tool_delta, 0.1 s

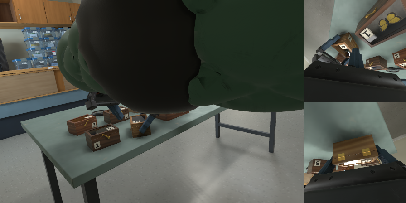R -70 266 724, -63 77 -11, 17 0 -99, 110. L -141 211 681, 31 87 38, -87 10 47, 0. Camera 298, -2 24 97, 100 9 0

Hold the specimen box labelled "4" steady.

R500500500500500499482 L500500500500500500501
